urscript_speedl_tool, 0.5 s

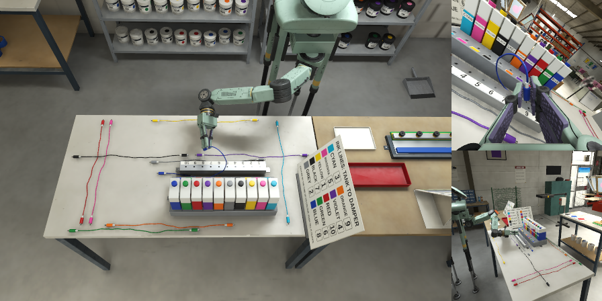R -50 1300 796, 3 21 -98, -81 -56 -15, 12. Base. Camera 1434, 2 86 51, 100 -3 0

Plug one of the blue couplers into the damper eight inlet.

speedl(in_tool([-0.062, 0.014, 0.109, -0.06, 0.17, 1.08]), a=5)
rq_move(255)
set_base([0.000, 0.000, 0.000])
